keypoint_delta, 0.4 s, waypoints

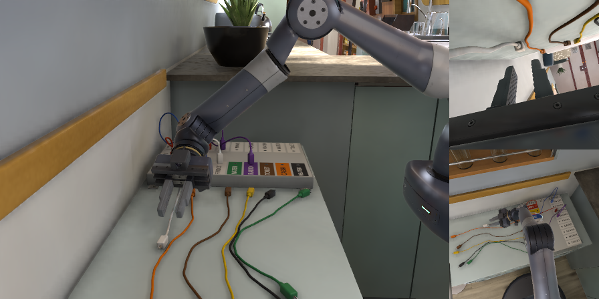R -97 335 735, -16 44 -88, 98 0 -18, 23. Base. Camera 383, 0 29 96, 100 0 0

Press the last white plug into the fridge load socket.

R488519467506499498506499501 B500500500
